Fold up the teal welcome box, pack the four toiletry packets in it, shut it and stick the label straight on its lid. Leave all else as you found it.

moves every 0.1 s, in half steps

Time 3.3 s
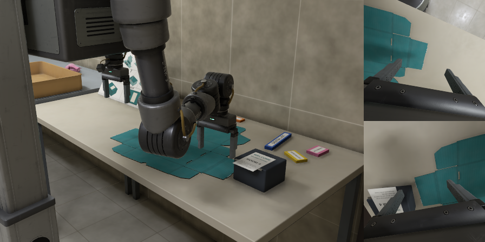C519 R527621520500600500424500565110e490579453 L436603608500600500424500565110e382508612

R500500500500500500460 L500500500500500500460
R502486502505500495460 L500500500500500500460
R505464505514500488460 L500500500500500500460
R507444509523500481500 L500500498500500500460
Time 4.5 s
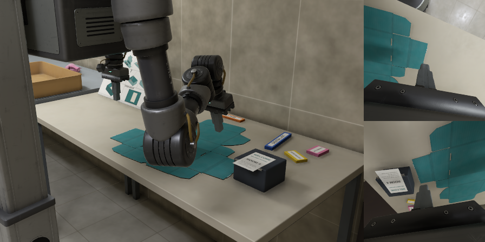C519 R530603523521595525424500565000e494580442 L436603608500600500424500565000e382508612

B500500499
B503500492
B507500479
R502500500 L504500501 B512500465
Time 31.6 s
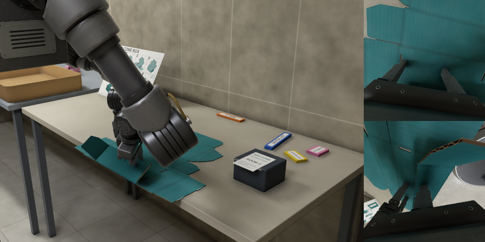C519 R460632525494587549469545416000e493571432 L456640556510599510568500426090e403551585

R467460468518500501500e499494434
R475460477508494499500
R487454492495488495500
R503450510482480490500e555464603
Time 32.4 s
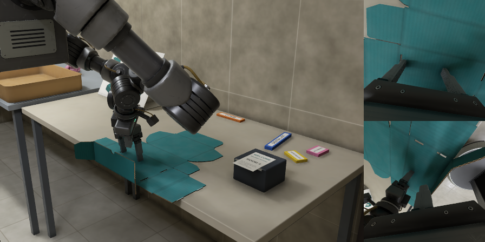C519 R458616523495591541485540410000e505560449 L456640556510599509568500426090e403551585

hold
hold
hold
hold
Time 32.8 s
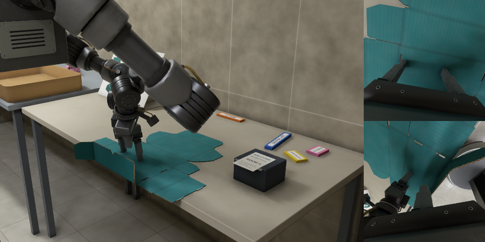C519 R458616523495591541485539409000e505560450 L456640556510599510568500426090e402551585

R500502502
R500502502
hold
R502502502
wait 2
R507502509491518509540e513476535 L493470509496498499460
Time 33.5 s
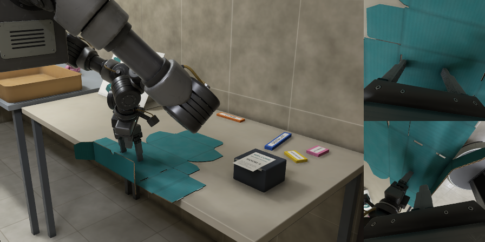C519 R459617523494591540485539409000e505560450 L455640556510599510568500426090e402551585

R515502518482536519540e525456561 L487432520491496493460e475466554
R520502525475548526540e531442574 L480416547480496485460e432454592
R518506524473550526540e525444563 L468434571469498478500
R515512522473550526540e522448555 L460452590460498473465
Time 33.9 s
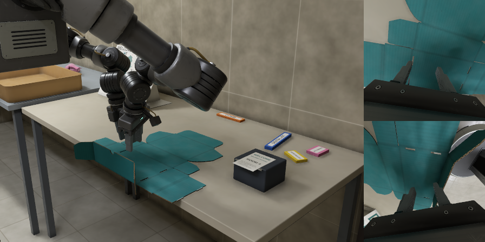C519 R462618528490595528452520415052e510551462 L451627565520598495569483429053e391545599

R515522520475550526540e510466539 L461462596455498470500
R513544518479544523531 L464472600453500468500
R512568514482534519500 L468480602453502466500
R509588507490522512500 L472490605450502463500
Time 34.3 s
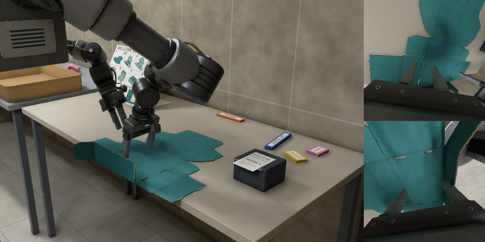C519 R465627531482597519429501429090e509549467 L444623584539586467562449440040e363541612

R504590501 L478500602450504461500
R500568498e474536486 L493514590456506458500
R500540500 L508528574464506457500
R500522500 L532546542475508455500
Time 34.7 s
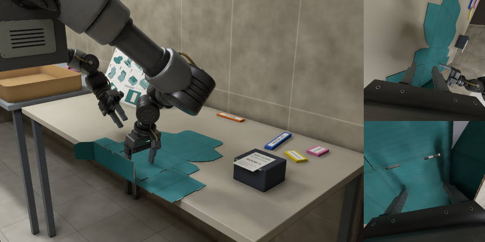C519 R465639531482597518428500431090e505555466 L443626600557560444541420456040e359543611

R502518500 L555560516489506453500e613556440
R500516498502500498500 L552550499499504462500e595550440
R500512498504500497500 L530528496503502479500
R500512498505500495500
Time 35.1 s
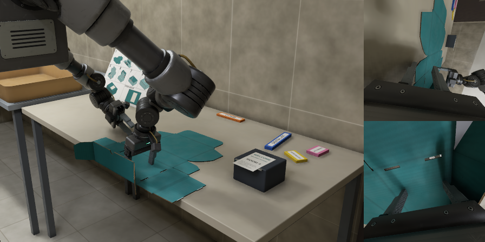C519 R465640531483596520428501431090e504556465 L451633601566546441522413457040e376551601

R500512498507500491500
R500510498508500489500
R500510498510500488500
R500510498510500488500
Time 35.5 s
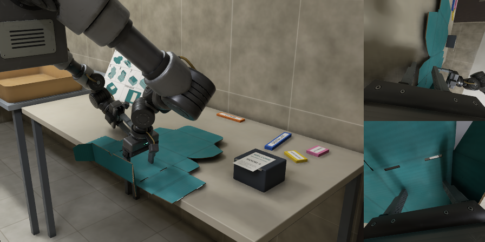C519 R465639531489596525428509431090e504557462 L451634601567546442522413456040e376551601

R500510498510500488500
hold
R502512498503500495500
hold
hold
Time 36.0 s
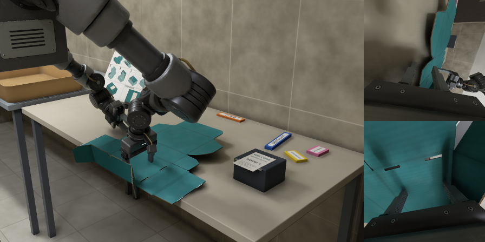C519 R465639531492596528428514432090e504558460 L451634601567547442523413456040e376551601

hold
L504500497
L520500481
L537500462
L549500449
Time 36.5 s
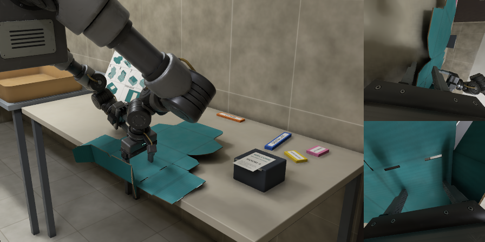C519 R465639531492596528428514432090e504558460 L455634596566546442523413456040e376552601

L551500448
L551502448
L551502446
L554500440
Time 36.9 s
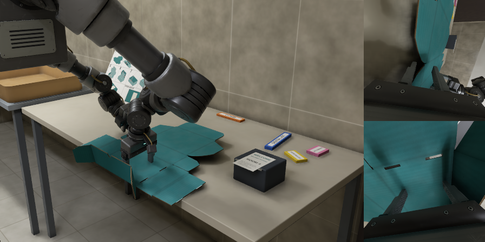C519 R465639531492596528429514432090e504558460 L464633587566547442523413456040e379553598

L554500436500502498500
R503512504500500502500 L532494453507506489500
R503514504497500505500 L508484471515510480500
R501514506495500507500 L492478473520512471500
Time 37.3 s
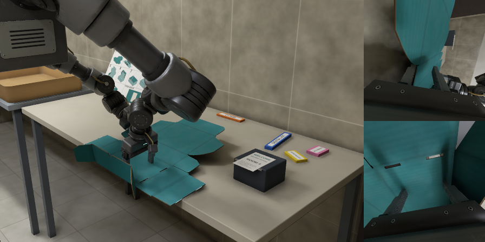C519 R465639530490596525428510431090e504557461 L468632581567546442514415449041e380554597

R501514504495500507500 L488476475522514469500
R501514504495500507500 L489478477518520467500
R501514504495500509500 L489484479514524468500
R501514504493500509500 L490490483510528468500
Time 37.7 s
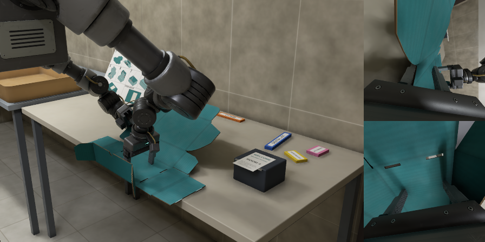C519 R465640531485597521428504431090e504557463 L466628578569539439490422438041e373554599

R501514504493500509500 L490492483510528468500
R501514504 L488490486512528468500
L486488484514526468500
L486486484516526469500
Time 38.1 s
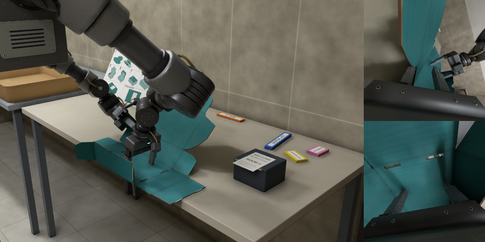C519 R465640531483597519427501431090e504556465 L463627576565532431464432436041e377554599

L486486484516524469500
L484486484518524469500
L484488484520522469500
L481488482522522469500
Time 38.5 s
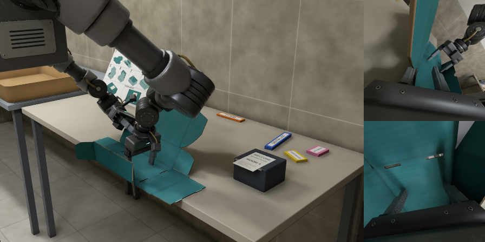C519 R465640531483597519427501431090e504556465 L460625573560529426443450434041e376552600

L484490484520520471500
L488492488513514480500
hold
hold
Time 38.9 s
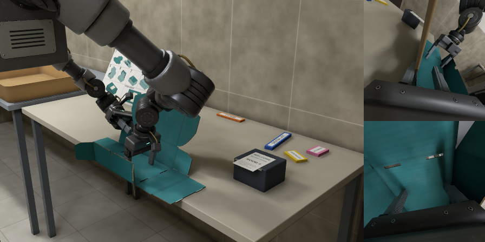C519 R465640531483597519428501431090e504556465 L457624571558529424434463435040e375551602

hold
L500500498507502491460
L497500496516502484500
L498502498517502479500
L500502500516500482500
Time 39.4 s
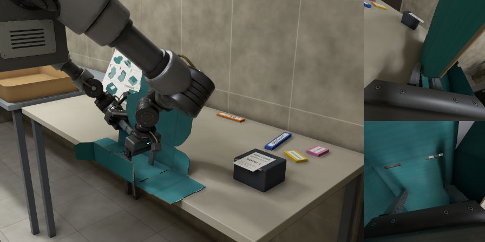C519 R465640531483597519428500431090e504556465 L457624571560530426431473433012e373550603

L503504504514500484500
L502504500512502486500
L504502497507502491500
hold
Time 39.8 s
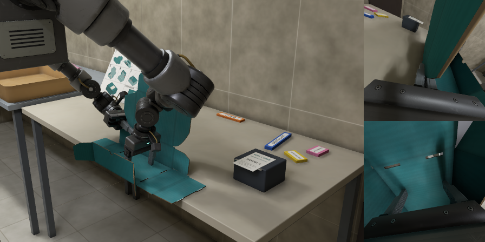C519 R465640531482597519428500431089e504556465 L457625572563531428429485431003e371550603

hold
R508472497506502501460
R514432488514502500460
R527404476522502501460
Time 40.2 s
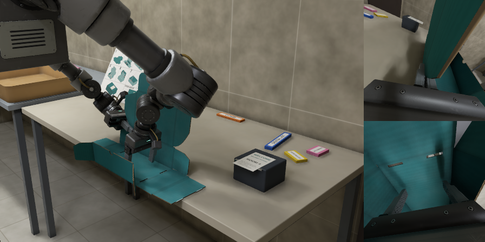C519 R466635530482596522427502431088e507555461 L458625572562531428428485432003e372550604

R539406464525500503460 L500502500
R556426454529496504460
R569448448531490506460
R581472444531488506460
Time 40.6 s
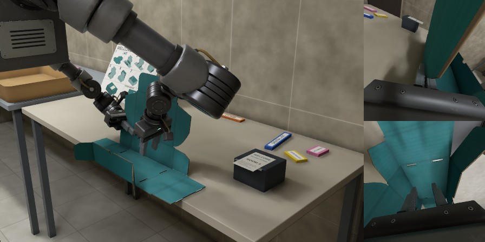C519 R475620522480590538429513431030e516549440 L458625572562531428428485432003e372550603

R589488445531488508470
R592508453531488508500e506470384
R594526462529488508500e500478417
R594542477525490509500e496492460
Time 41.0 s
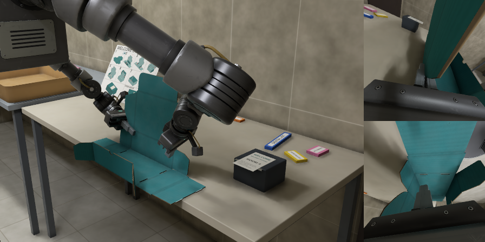C519 R492621513472580553434524429000e518543418 L458625571562531428428485432003e372550603

R592554491521492509500
R587560512515496506500
R576558536507500505500
R550550566498504502500
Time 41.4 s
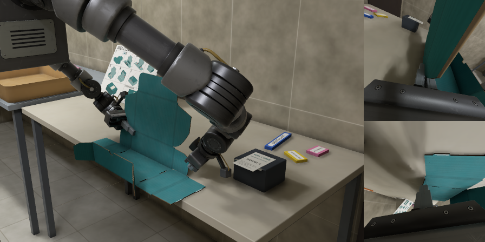C519 R509631514466572560435528430000e517546423 L458625571562531428428485432003e372550603

R518540582494504499500
R484530571493504495500
R463520540495504493500
R451504493498504486500
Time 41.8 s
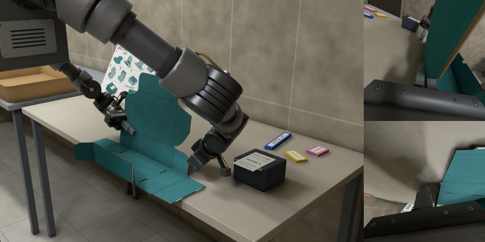C519 R508638527468575559434527430000e515551436 L458625572562530428428485432003e372550603

R446490463499506478500
R439484454498506474500
R429482470498506472500
R426484490498502470500
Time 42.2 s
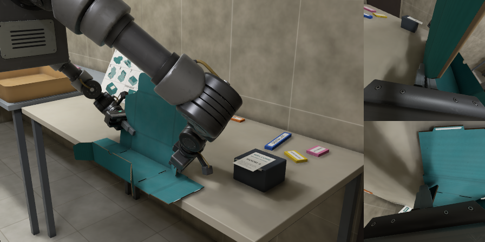C519 R497635520483579559436537432000e513552424 L458625571562530427428485432003e372551603

R424488507496500470500e482520501
R429492526496500472500e480528529
R435496542496498474500
R452502559497496476500
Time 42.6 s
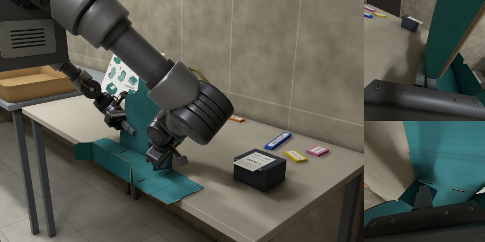C519 R484634524498582557444546431000e509557427 L458625571562531428428485432003e372550603

R469506569499496476500 L500502502502498498500
R487508566499498480500
R498510555498498484500
R505506534499498490500
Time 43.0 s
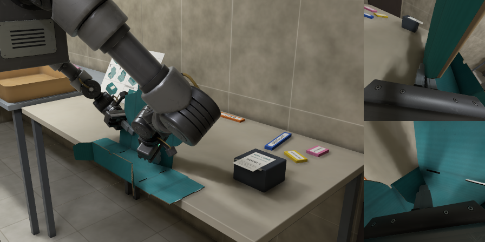C519 R480635536508583555452552429000e504562439 L458625572562531428428485432003e371550603

hold
hold
R500500502
hold
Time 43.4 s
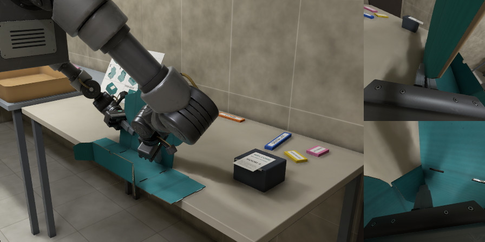C519 R480635537510583555454553429000e504563441 L458625572562531428429485432003e371550603

R501496480
R504490441498496500500
R514490415493490497500
R529494421487478494500 L502502498
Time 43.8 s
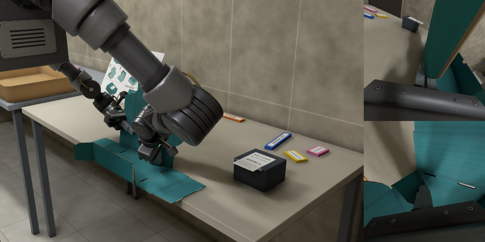C519 R481634529509584554456552427000e506560433 L458625572563530428429485432003e371550603

R534500425481468493500
R528502411479458491500e546446467
R513504393477454491500e540446456
R503504380479452491500
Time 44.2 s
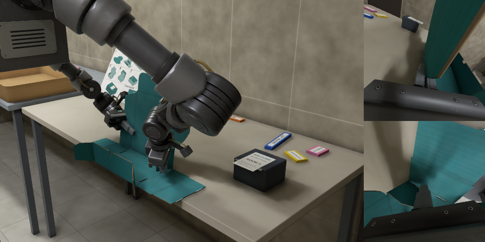C519 R486634512502590544479544413000e514551425 L458625572562530428428485432003e371551603

R489504378479452491500
R471506381480452491500
R452504390482456490500
R433506400486462490500
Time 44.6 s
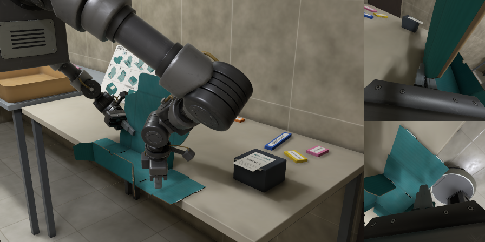C519 R482634489496595532510532406000e516545415 L458625571562531428428485432003e372550603

R418506419489468492500
R402508439491472491500e479528497
R398508476493478493500e476544530
R400508520495486497500
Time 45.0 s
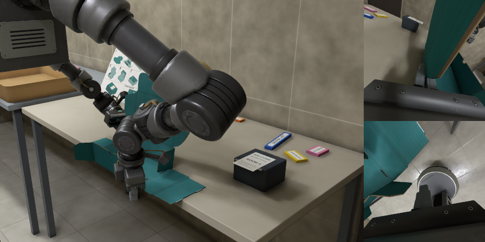C519 R464636477496597526530526408000e512550413 L458625571562531428428485432003e372550603

R430510562
R476510590500498502500
R530508581502498502500
R563504546505496503500
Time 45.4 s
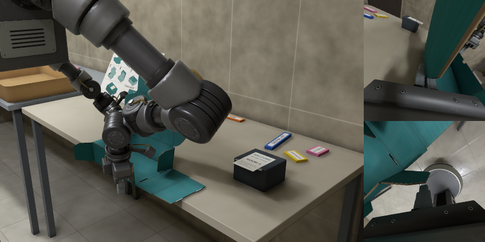C519 R458637490495597526533526409000e510557429 L458625571562530428428485432003e372551603

R577502519505492503500
R579500519507490503500
R570498537506486501500
R556498555504486499500
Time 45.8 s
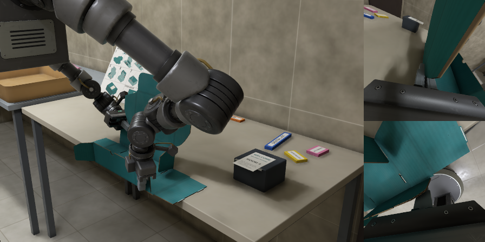C519 R472638495492596528538529412000e515550427 L458625571563531429429485431003e371551603

R538500569501488496500
R517500578501488496500
R495500577499488496500
R474498574498484498500e491506592
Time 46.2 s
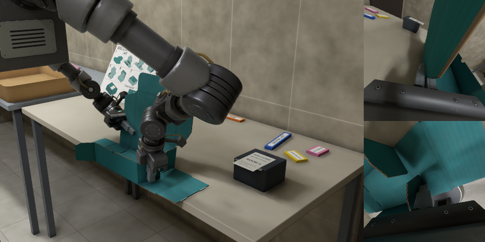C519 R476638509491596528546529416000e515550439 L458625572563530429429486431003e371551603

R454498563494484503500
R440498545493486505500
R437500523493488505500
R440500506494490503500
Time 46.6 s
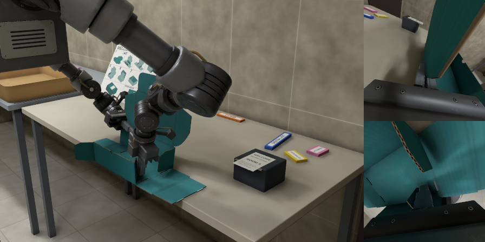C519 R466638518486596523553527420000e512552454 L458625572562530428428485432003e371551604

R456500500496492503500
R476500499
hold
hold
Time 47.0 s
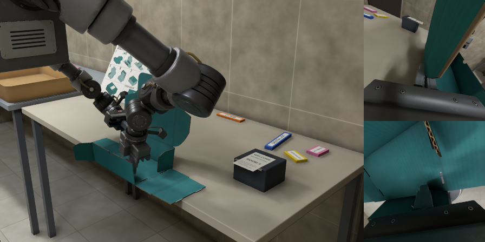C519 R460638518485597521556526421000e510553457 L458625571562530428428486432003e372551604

hold
hold
R500500498
R499498496
hold
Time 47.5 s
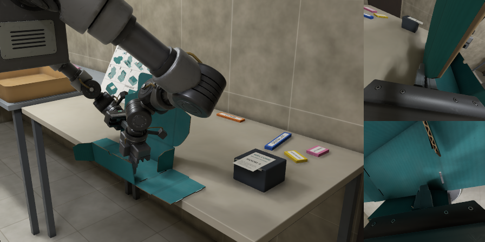C519 R460637518485597521556526421000e510553457 L458625571562530428428485432003e371551604

hold
hold
R540500496512498498500
R576500491522498497500
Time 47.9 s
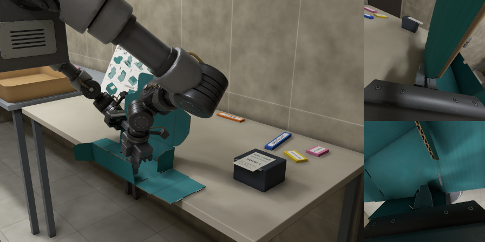C519 R465637518485596525557529423000e511553455 L458625572562530428428485432003e372551603

R585502474532504497500
R568498456536506499500
R558486437540506500500
R555468430545502502500
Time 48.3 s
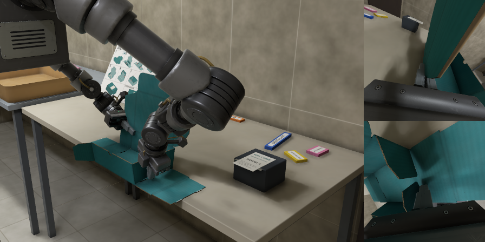C519 R477636509486587546555546430000e515550429 L458625571562531428428485432003e371550604

R558462421545502504500
R559462417545502506500
R558470413542504508500e485448381
R560478411538506511500
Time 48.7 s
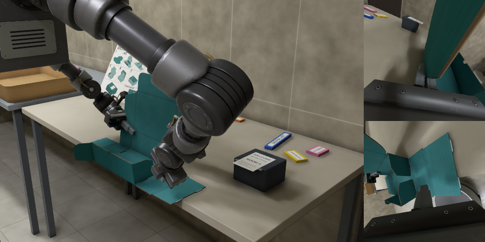C519 R488630493484571569551565444000e514541401 L458625571562531428428486432003e371551604

R556486411536508511500
R554498410534512513500
R548518410534516511500
R541540417531520508500
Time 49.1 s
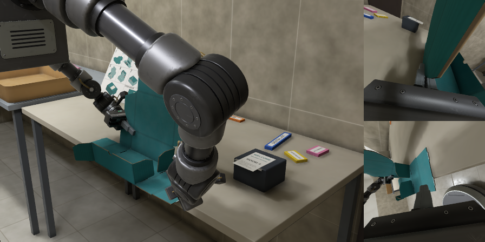C519 R498631476485553583541580456000e509537388 L458625571562531428428485432003e372551603

R523568436527522502500
R508588458522522501500
R494602485514516500500
R488602504508510499500
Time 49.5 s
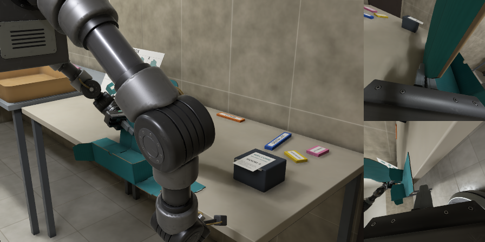C519 R500647469495542591536586463000e497552389 L458625571562531428428485432003e371550603

R491570509
R495532507
hold
hold
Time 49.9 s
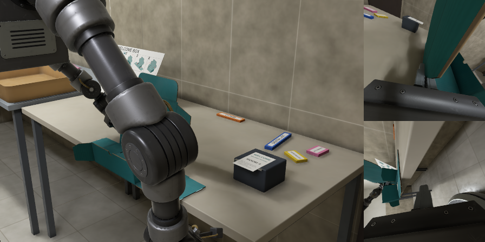C519 R499654470496541591536586463000e491561394 L458625571562531428428485432003e372551603

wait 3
R502500502
hold
hold
R500500502
hold
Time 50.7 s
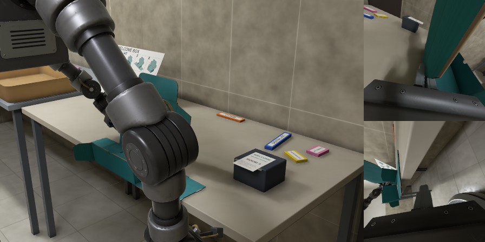C519 R499654470496541591536586463000e491561394 L458625571562531428428485432003e372550603

hold
R488500518500500500536
R477500536
R469500549500502500500
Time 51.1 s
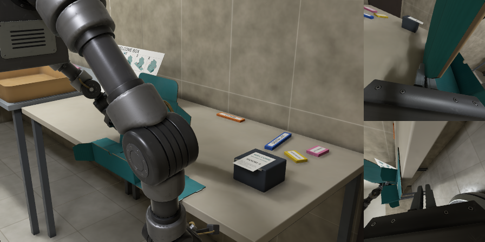C519 R496654475496541591536586463014e491562395 L458625571562531428428485432003e372550603

R472496544
R478472533498498502500
R489444522498494502500
R500422512498492502500e555436474
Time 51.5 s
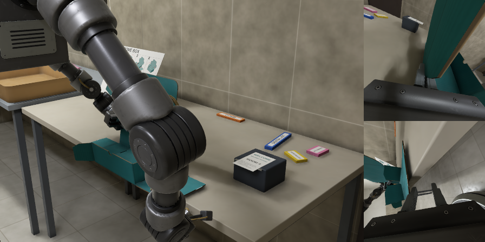C519 R493647481495542591536586462036e494559394 L458625572562530428428485432003e372551603

R499416510497492505500e555432474
R499414518497492505500e552434481
R496418531496492503500
R494424541496492503500
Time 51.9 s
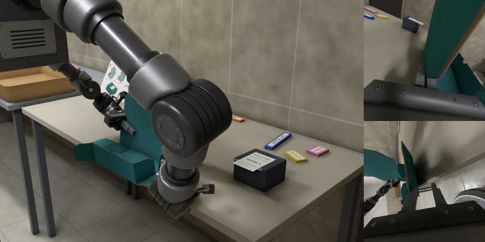C519 R492631485490544589536585462036e504547390 L458624572563530428429486431003e371551603

R493428548496494501500
R488434556496494501500 L497502496507502495500
R485440563496496499500 L493502493513502490500
R479446568495498497500 L490502489518502483500
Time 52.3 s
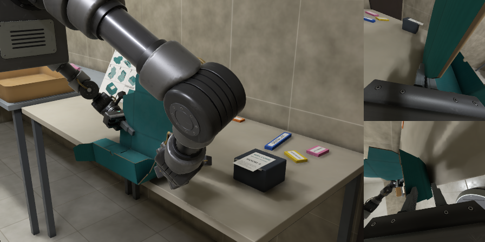C519 R490619495487547587537584460036e509541391 L457624571565530430429492430003e370551604

R476452570495500495500 L488504490520502483500
R474462572493500495500 L489504492516502486500
R474470576493500493500 L493504493511502490500
R477480580491500491500 L495504497505502495500
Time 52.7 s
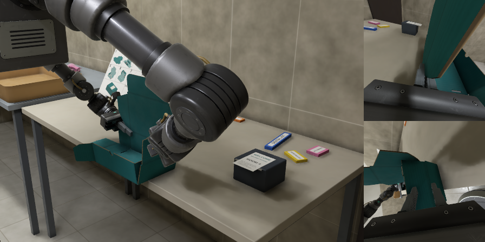C519 R485612509489552585541580457036e511543398 L456624569567530433428504430003e366551605

R477488578488500490500
R483494567482500484500e516520570
R493502549477500479500e518512570
R501506536472500474500
